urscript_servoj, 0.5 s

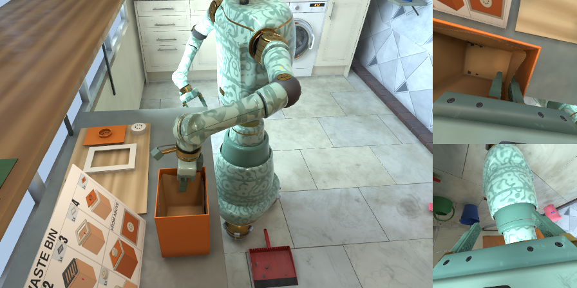R joints 10 60 -58 97 -105 63 -127, 188 -255 689, -33 55 -77, -87 -50 1, 110. L joints 107 72 -108 72 -107 87 -43, 501 555 998, 16 -4 -99, -28 -96 0, 14. Torso joints 345. Base. Camera 637 1173 1672, -28 -72 -64, -93 36 1
servoj([0.1790, 1.0404, -1.0063, 1.6869, -1.8269, 1.1068, -2.2132]) # right
rq_move(0) # right
servoj([1.8627, 1.2647, -1.8900, 1.2636, -1.8721, 1.5260, -0.7534]) # left
rq_move(223) # left
set_torso([0.345])
set_base([0.000, 0.000, 0.0000])

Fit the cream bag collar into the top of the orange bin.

servoj([0.1841, 1.0441, -1.0127, 1.6904, -1.8232, 1.1033, -2.2102]) # right
servoj([2.0792, 1.2445, -1.9488, 1.2514, -1.9392, 1.7362, -0.8311]) # left
rq_move(212) # left
set_torso([0.344])
